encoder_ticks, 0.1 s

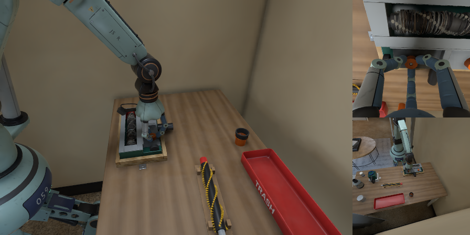R joints -19 18 115 -6 37 -47, 390 138 55, 0 0 -100, 35 94 0, 20, tips 0 -18 146, 15 10 146, -16 9 146. Torso joints 146. Base. Camera 455 -423 517, 3 82 -57, 100 -4 -1
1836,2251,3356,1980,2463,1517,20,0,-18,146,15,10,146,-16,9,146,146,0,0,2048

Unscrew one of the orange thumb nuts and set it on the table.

1836,2250,3355,1979,2466,1182,6,0,-2,138,-3,-2,134,5,-2,133,147,0,0,2048
